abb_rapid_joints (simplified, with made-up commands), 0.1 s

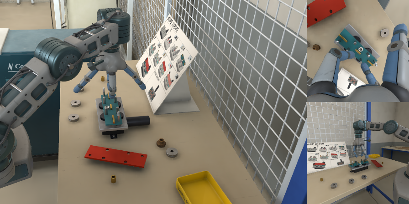R joints 95 -111 53 37 -66 90 12, 482 25 142, 0 0 -100, 35 94 0, 32, tips 0 -26 157, 120 0 142, 0 26 157, -115 0 146. Torso joints 576. Base. Camera 24 -908 773, 48 69 -54, 84 -54 6
MoveAbsJ [95.2,-110.5,52.7,37.4,-65.9,90.0,11.9], v10, fine, tool0;
g_MoveTo 32.3;
Set_thumb [0.0,-25.8,157.0];
Set_index [119.5,0.0,142.2];
Set_middle [0.0,25.5,157.2];
Set_ring [-114.7,0.0,145.5];
Set_torso [576.4];
Set_base [0.0,0.0,0.0];

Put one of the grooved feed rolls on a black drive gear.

MoveAbsJ [91.9,-107.7,48.6,41.6,-64.4,90.1,10.9], v200, fine, tool0;
g_MoveTo 42.3;
Set_thumb [0.0,-30.4,157.0];
Set_index [122.9,0.0,138.7];
Set_middle [0.0,31.2,157.4];
Set_ring [-123.4,0.0,138.9];
Set_base [-0.1,0.0,0.0];
